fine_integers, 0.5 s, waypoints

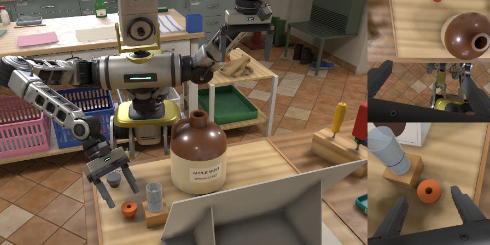R 559 -40 66, 50 44 -75, 66 -75 0, 68. L 376 308 377, 0 0 -100, 0 -100 0, 110. Base. Camera 1262 85 700, -86 5 -51, 7 100 -2
55950,-4007,6585,-25497,-9520,-9708,6846,37571,30760,37701,-31414,-4,-6,11000,0,0,0

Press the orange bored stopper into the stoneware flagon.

57330,-2892,4707,-25500,-9433,-9863,5617,37574,30754,37699,-31414,-2,-4,11000,-22,1,-1
